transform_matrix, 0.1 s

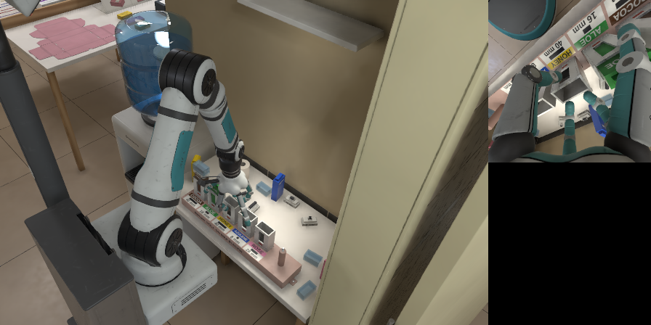R 448 158 123, 7 1 -100, 100 5 7, 51, tips 0 -33 146, 100 -32 139, 20 27 146, -19 27 146, -102 -33 138. Base. Camera -191 -551 1185, 51 53 -68, 74 -68 3
matrix: -0.053 0.996 0.071 0.448 0.999 0.053 0.008 0.158 0.004 0.071 -0.997 0.123; gripper: 0.051; thumb: 0.000 -0.033 0.146; index: 0.100 -0.032 0.139; middle: 0.020 0.027 0.146; ring: -0.019 0.027 0.146; little: -0.102 -0.033 0.138
base: 0.000 0.000 0.000

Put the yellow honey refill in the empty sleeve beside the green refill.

matrix: -0.053 0.996 0.070 0.447 0.999 0.052 0.008 0.157 0.004 0.071 -0.997 0.128; gripper: 0.052; thumb: 0.000 -0.034 0.146; index: 0.110 -0.035 0.132; middle: 0.020 0.028 0.146; ring: -0.020 0.027 0.147; little: -0.112 -0.036 0.130
